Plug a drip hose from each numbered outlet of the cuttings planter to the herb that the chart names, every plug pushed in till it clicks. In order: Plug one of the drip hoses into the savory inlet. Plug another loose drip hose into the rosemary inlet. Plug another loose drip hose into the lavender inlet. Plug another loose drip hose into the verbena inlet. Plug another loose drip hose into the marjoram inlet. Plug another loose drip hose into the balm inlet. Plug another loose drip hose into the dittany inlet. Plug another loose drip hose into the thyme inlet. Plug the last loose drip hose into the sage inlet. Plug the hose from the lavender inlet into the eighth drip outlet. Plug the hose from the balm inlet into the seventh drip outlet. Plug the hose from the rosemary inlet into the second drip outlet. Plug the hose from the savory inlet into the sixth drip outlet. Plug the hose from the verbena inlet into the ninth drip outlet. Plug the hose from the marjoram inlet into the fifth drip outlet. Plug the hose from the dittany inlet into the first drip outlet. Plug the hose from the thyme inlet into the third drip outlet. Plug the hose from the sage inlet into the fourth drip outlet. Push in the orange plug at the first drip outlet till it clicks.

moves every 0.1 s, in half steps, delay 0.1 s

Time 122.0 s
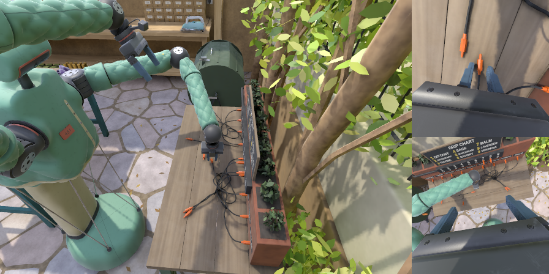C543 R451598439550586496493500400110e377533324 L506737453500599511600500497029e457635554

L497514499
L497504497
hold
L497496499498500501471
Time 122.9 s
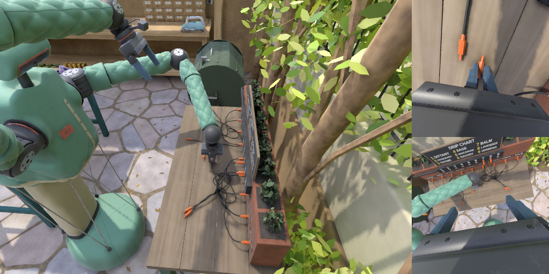C543 R451598438550587496493500400110e378533324 L506739453500600510600500497012e457637555

L499478498
L500456500500502500500
L506434511502514499500e495468504
L514426527506530500500
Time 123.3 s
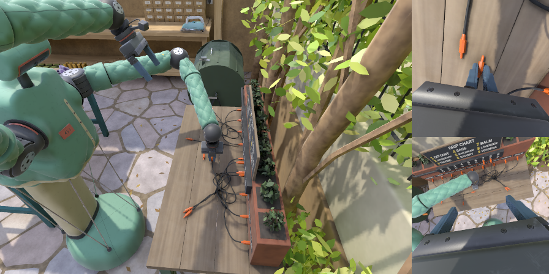C543 R452598438550587496493500400110e378533324 L506733453500600510600500495012e456633556

L524432542510548498500
L531448555511560496500
L535456560511566496500e483476528
L535456560511566494500e481474529
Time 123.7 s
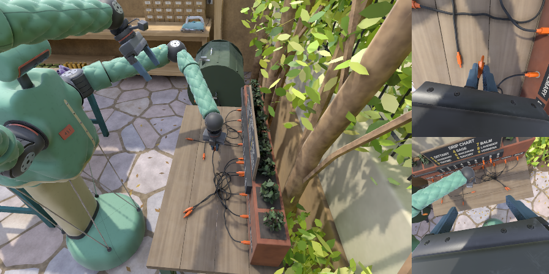C543 R451598438550587496493500400110e378534324 L512721463507599515591499459012e452625562

L535456560510566492500e477480536
L535454560510568492500e473484542
L535454560509568490500e470488545
L535456560507566489500e466496551
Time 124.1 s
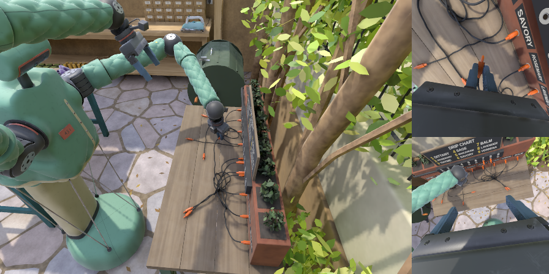C543 R451598439550587496493500400110e378533324 L520712476520597515560500420012e445620573

L536456561507568489500e461496555
L535456560504566488500e460500553
L540458556502564489500e461506551
L543466548500556489500
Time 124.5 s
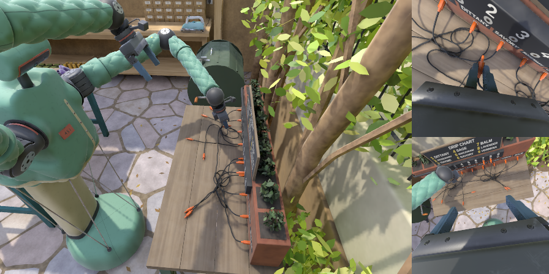C543 R451598439550587496493500400110e378533324 L528703490533594505515500401012e435619586

L545482528502536493500
L541500506501514497500
L526502495
hold
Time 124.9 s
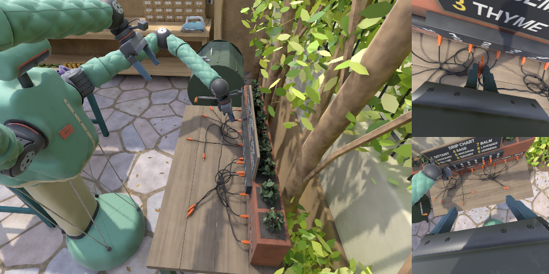C543 R451598439550586496493500400110e378534324 L538701495537593497493500400012e434621587

hold
hold
hold
hold
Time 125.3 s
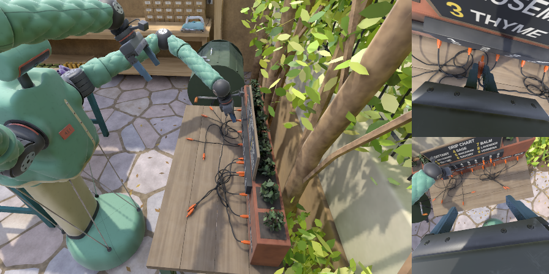C543 R451598439550586496493500400110e378533324 L538701495537593497493500400012e434621588

L507508497500500496500
L516514496500500494500
L518512496
L518502497e519504478
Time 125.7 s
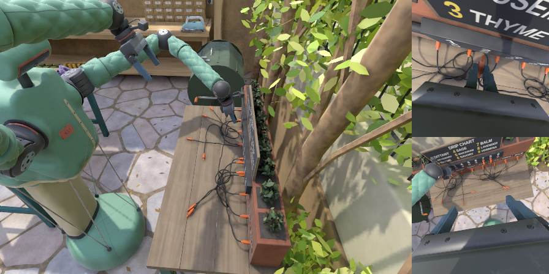C543 R452598438550587496493500400110e378534324 L540703494539592497493500400012e435623586

L516496498
L518494497
L520494497500500500500
L520494497
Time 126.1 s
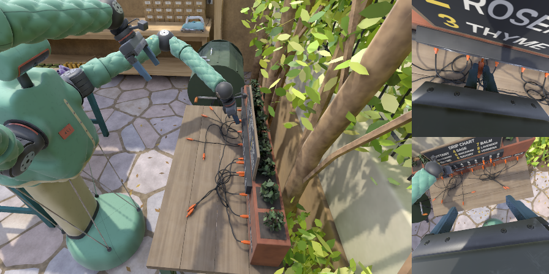C543 R451598439550586496493500400110e378533324 L543704494538592497493500400012e437622584

L521496499500500496500
L516496498501500491500
L510498498500500489500
L507498497500500487500
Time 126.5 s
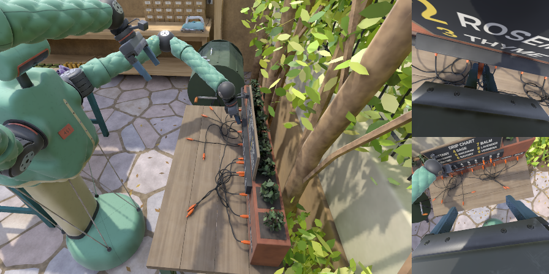C543 R452598439550587496493500400110e378534324 L545704494538592498493500400012e437623584

L507498497498500488500
hold
L507496497
hold
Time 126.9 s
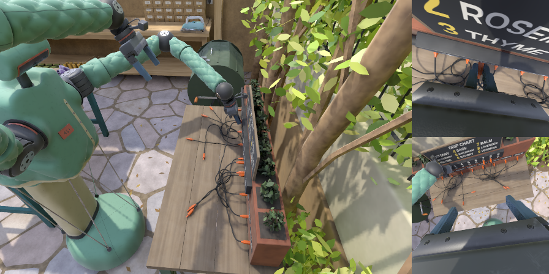C543 R451598439550586496493500400110e378534324 L545704494542591497493500400012e437623584

L507496497
L504496499
L500496500500502496513
hold
L499496498
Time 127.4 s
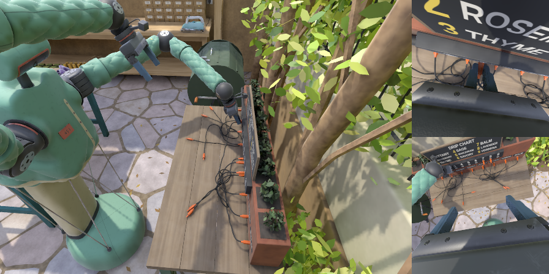C543 R452598438550587496493500400110e378534324 L545704494543590497492500400020e436623585

hold
L493492498
L485474499
L471460498500502500500e490486508
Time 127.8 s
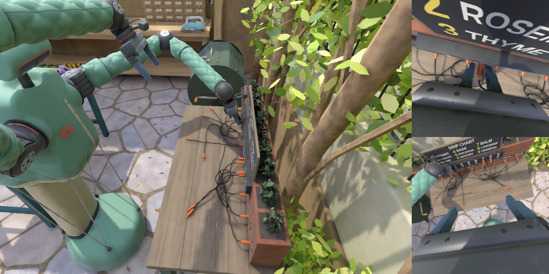C543 R452598439550587496493500400110e378533324 L545703494544590497492500400025e435623586

L438462493500512500500e478484521
L407476485501526502500e466496536
L404496472501546504500e470510535
L412510458501564504500e481520524
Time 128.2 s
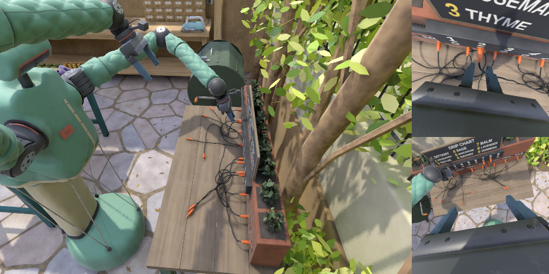C543 R451598438550587496493500400110e378534324 L530697492542590491479500402025e428620594

L424522449501574504500e492524514
L433530446501574504500e503526503
L435544445502576506500e511530496
L433556446504574505500e519536489
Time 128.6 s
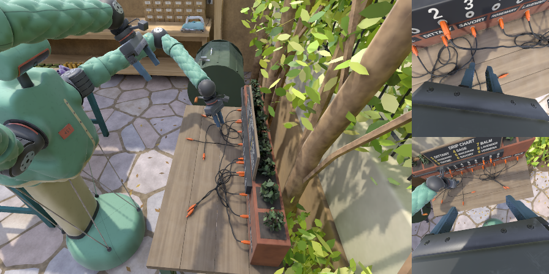C543 R451598439550587496493500400110e378533324 L517702483533591475438501422025e426623597

L432562449503574503500e525542482
L434560450503572501500e530540476
L434564450503572501500e533542473
L443564455503564501500e535542468
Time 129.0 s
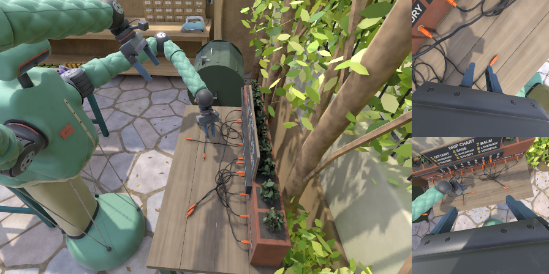C543 R451598439550587496493500400110e378533324 L501717471511593464404500472025e431632593

L462556467503546501500e530536472
L484542480502524499500e523528476
L494522489500510500500
hold
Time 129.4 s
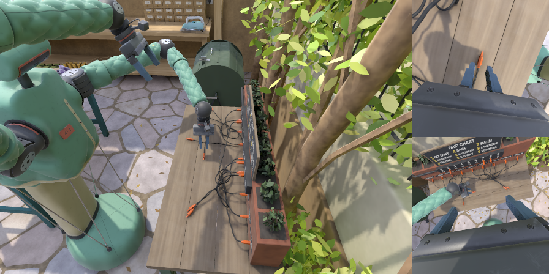C543 R452598438550587496493500400110e378534324 L495728465500593464400500501025e435637589

hold
hold
hold
L499498498
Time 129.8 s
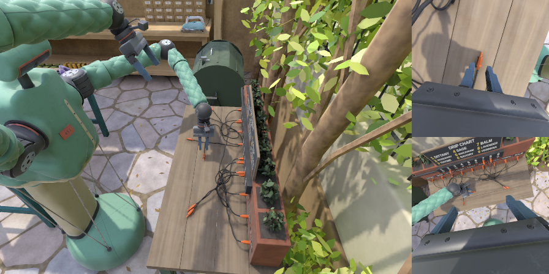C543 R451598439550586496493500400110e377534324 L495728465499593464400500502025e435637589

hold
L499498496
hold
hold
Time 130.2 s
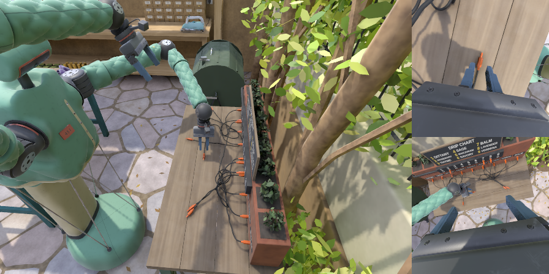C543 R451598438550587496493500400110e378534324 L495729465499593464400500501025e435637589

hold
L498510494
L499526492500502500500
L498536488
L498540488497502499500
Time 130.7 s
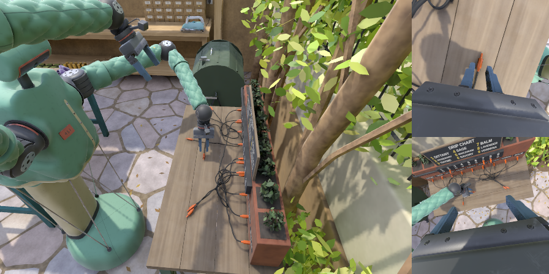C543 R451598438550586496493500400110e378534324 L495733464499593463400500502025e437640587

L498536488e516518481
L499526492e513512484
L498510494e510508488
Le507514491
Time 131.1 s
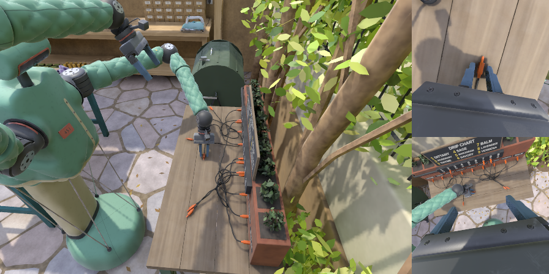C543 R451598439550586496493500400110e378533324 L495740462499593462400500503025e438642585

Re513506506
L497498499502500499475
hold
L499498498500500500500
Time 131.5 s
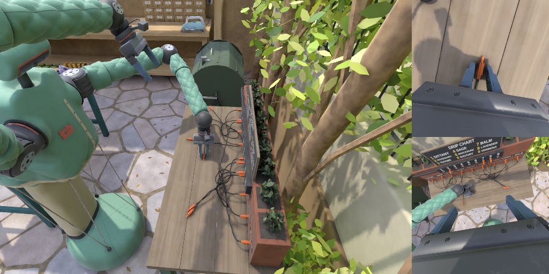C543 R451598438550587496493500400110e378534324 L495740462499593463400500503025e438643585

hold
hold
hold
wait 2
L499478503
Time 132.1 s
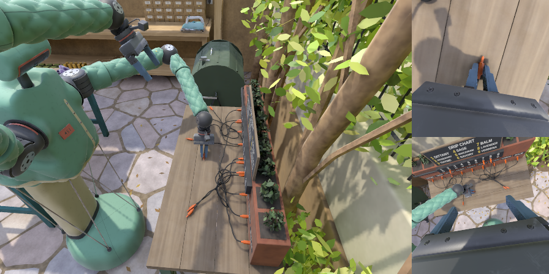C543 R451598439550587496493500400110e378533324 L495740462499593463400500503013e438643586

L497456510e494482507
L495426515500498500500e488468513
L496408512500490500500e483462517
L515416490500468500500
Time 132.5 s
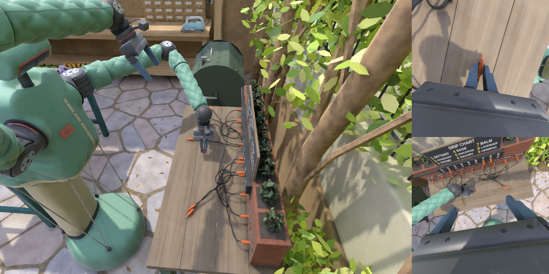C543 R452598439550586496493500400110e378533324 L495726465500593462400500500013e434636590

L536446465501446502500
L550454450500434500500
L551460447500430500500e540460442
L551458449499430498500
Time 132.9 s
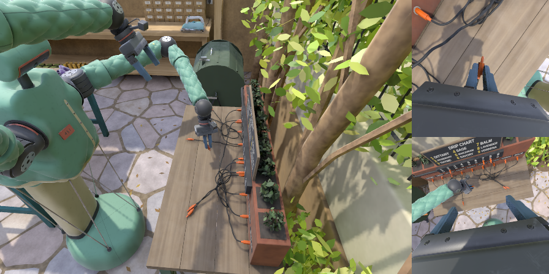C543 R452598438550587496493500400110e378534324 L504716456516593466410499456013e440628582

L548458450501432497500
L546458451502430499500
L546456451500432500500e545472419
L548458450499432498500e543468414
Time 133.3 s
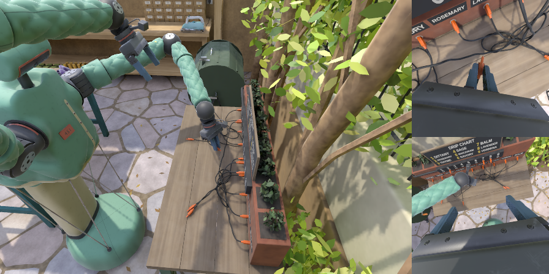C543 R451598439550586496493500400110e378533324 L515708446530593479443500418013e448620568

L548460452499432498500e542474407
L553464453500434500500e541480404
L554468456500444500500
L549484471500464500500
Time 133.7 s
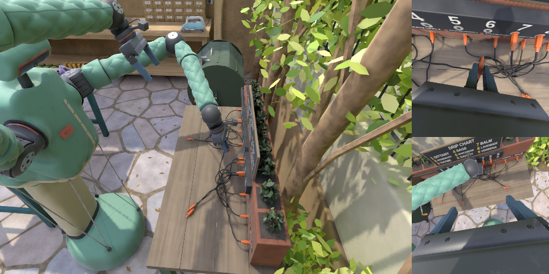C543 R452598438550587496493500400110e378533324 L527701436537593495486500401013e456614549

L543500488
L525504499499498498500
hold
hold
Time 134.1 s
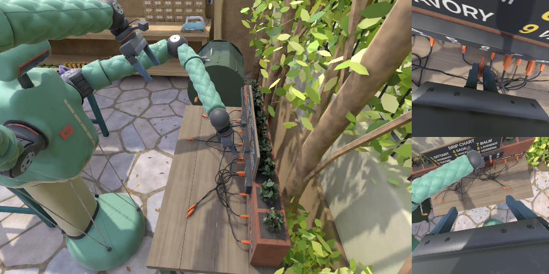C543 R452598438550587496493500400110e377533324 L533702435537593497493500400013e458615545

hold
hold
hold
L510504498501500497500
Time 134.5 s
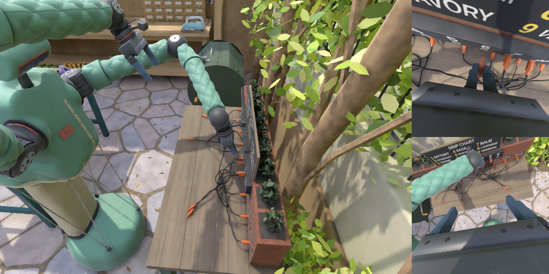C543 R451598438550586496493500400110e377533324 L533701435537593497493500400013e458615545

L520510497500500496500
L520508497e509512479
L518502497
L516496498
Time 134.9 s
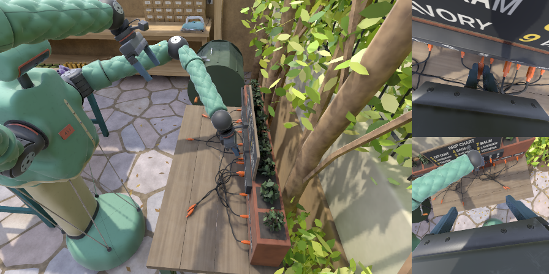C543 R452598438550587496493500400110e377533324 L537704434539592497493500400013e459616543

L516494498500500500500
L520494497500500500500
L520494497
hold
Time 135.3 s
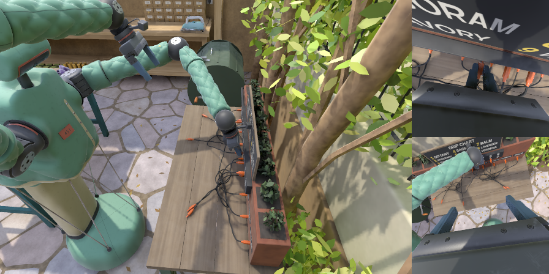C543 R451598438550586496493500400110e378533324 L540704434537593498493501400013e459618541

L512496498498500494500
L507496497498500490500
L507496497497502486500
L507496497498502488500
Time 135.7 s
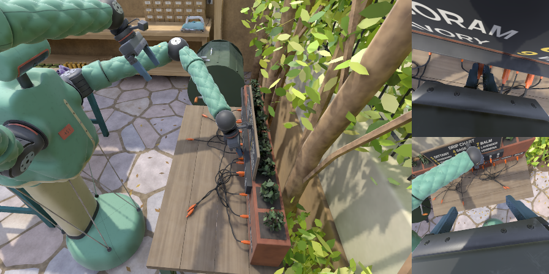C543 R451598438550586496493500400110e378533324 L540704434540592497493500400013e459618542

hold
hold
L503496497
L499498498500500496513
hold
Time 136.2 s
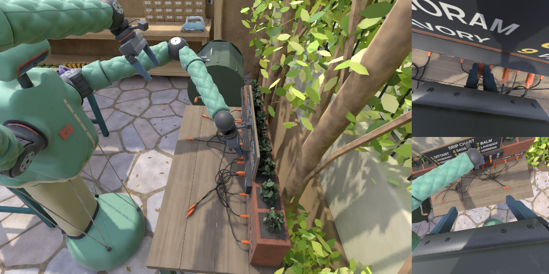C543 R452598438550587496493500400110e378533324 L540704434541591497493500400013e459617542

L499498498499500496500
hold
L494490500
L485472501
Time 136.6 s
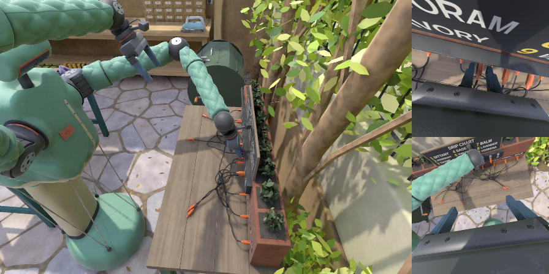C543 R452598438550587496493500400110e377533324 L541704434543590497493500400026e459617542

L472458500500504500500e495484504
L438464487500520500500e490480514
L407476468501536502500e489490523
L399494452501554502500e494506519
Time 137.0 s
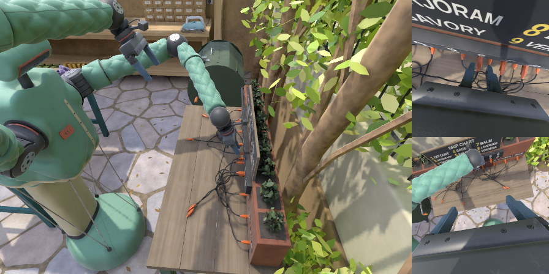C543 R451598438550587496493500400110e377533324 L531698432542590493483500401026e456612547

L409506440501566502500e503522507
L426512432501572504500e511532494
L440514431501574504500e515532482
L443514427501576504500
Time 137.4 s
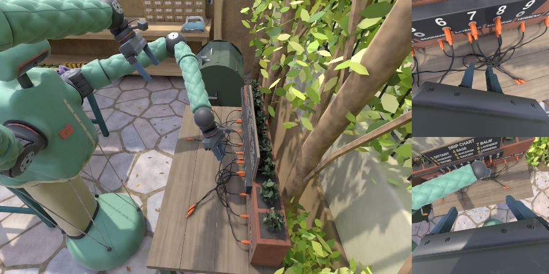C543 R451598438550586496493500400110e378533324 L514699419533591475439500421026e457615548

L443516427501576502500
L441532428501576502500e525556459
L444544431503574501500
L444554429503576501500
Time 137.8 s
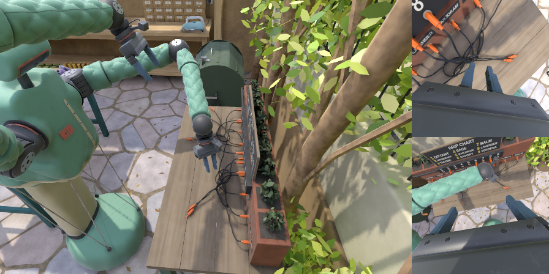C543 R451598438550587496493500400110e377533324 L502705404513592463406500466026e461625540

L444556429502576499500e526576439
L444556429502576499500e525572424
L444552429502574499500e522572417
L444554431502574499500e518572416
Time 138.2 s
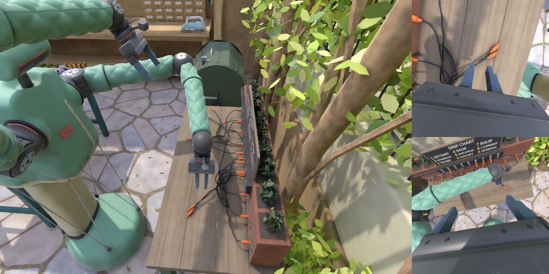C543 R452598438550587496493500400110e377533324 L491717389492593464402500522026e466639526

L448550436502570499500e514566412
L458538450502554499500e509552426
L470526464499538498500e505538445
Re516504503 L486510486499520498500
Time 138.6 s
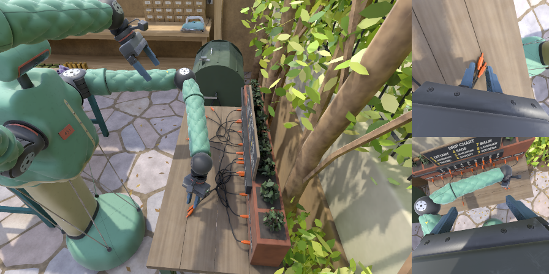C543 R451598438550587496493500400110e377534324 L481728376477593472422499563026e468648511

L493498498
hold
hold
hold
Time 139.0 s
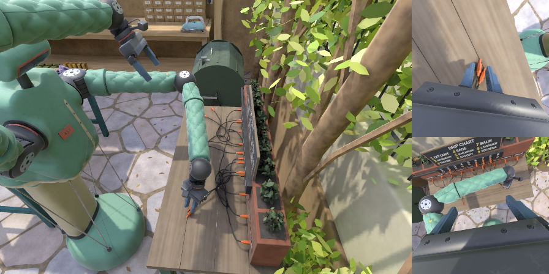C543 R451598438550586496493500400110e377533324 L480729375476593473426500567026e468648510

L500498500
L497506497503498497496
L493520492508496493500
L489532489511494489500
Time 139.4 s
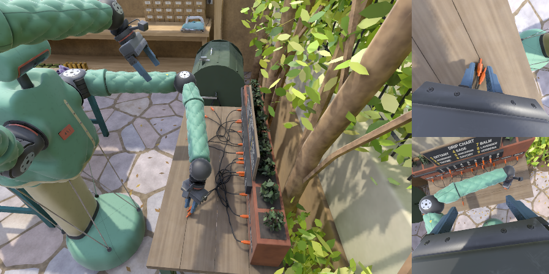C543 R452598438550587496493500400110e377533324 L480730374477594475425500566026e469647507

L489538489511494489500
L494534496508496493500
L502524506
L507514514
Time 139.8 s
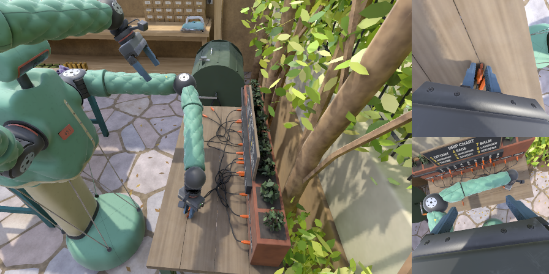C543 R451598438550587496493500400110e378533324 L479738372484597481423500564022e469648503

L511504519
L510498515
L505496509
hold
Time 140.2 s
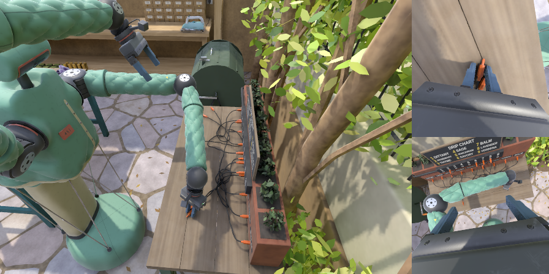C543 R451598438550587496493500400110e378533324 L481740375484597481423500564022e469649505

hold
L498498501500500500478
hold
hold
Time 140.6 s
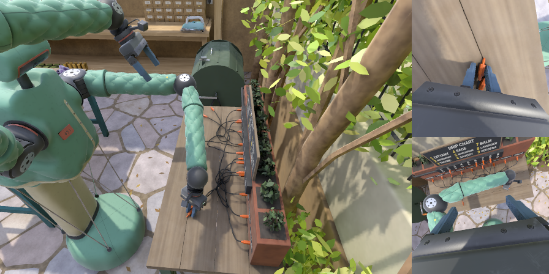C543 R451598438550587496493500400110e377533324 L481740375484597481423500564022e469649505

hold
L499496503
hold
hold
